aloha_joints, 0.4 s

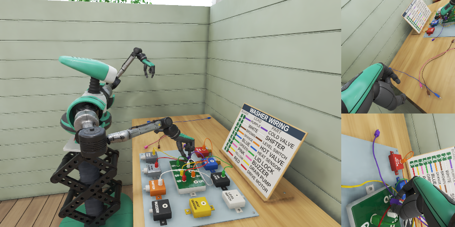R joints 92 81 -84 114 62 -56 1, 543 -364 69, 17 -40 -90, 86 51 -6, 3, tips 16 34 125, 16 58 126, 7 45 63, -10 43 57, -22 41 52. L joints 135 78 -76 91 109 -101 -8, 423 386 379, 0 -1 -100, -85 52 0, 16, tips 15 -25 124, 16 -68 125, 7 -43 74, -10 -40 65, -21 -39 60. Torso joints 206. Base. Camera 298 -1207 594, 17 93 -32, 98 -18 0
[2.352, 1.358, -1.325, 1.592, 1.910, -1.766, -0.137, 0.16, 0.015, -0.025, 0.124, 0.016, -0.068, 0.125, 0.007, -0.043, 0.074, -0.010, -0.040, 0.065, -0.021, -0.039, 0.060, 1.606, 1.407, -1.459, 1.981, 1.090, -0.984, 0.016, 0.03, 0.016, 0.034, 0.125, 0.016, 0.058, 0.126, 0.007, 0.045, 0.063, -0.010, 0.043, 0.057, -0.022, 0.041, 0.052, 0.206, 0.000, 0.000, 0.000]

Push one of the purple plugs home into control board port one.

[2.353, 1.357, -1.325, 1.592, 1.910, -1.766, -0.136, 0.16, 0.016, -0.026, 0.124, 0.015, -0.069, 0.125, 0.006, -0.043, 0.074, -0.010, -0.040, 0.065, -0.021, -0.039, 0.060, 1.598, 1.406, -1.462, 1.985, 1.079, -0.977, 0.027, 0.00, 0.017, 0.042, 0.122, 0.017, 0.049, 0.123, 0.007, 0.045, 0.063, -0.010, 0.043, 0.057, -0.022, 0.041, 0.052, 0.206, 0.000, 0.000, 0.000]
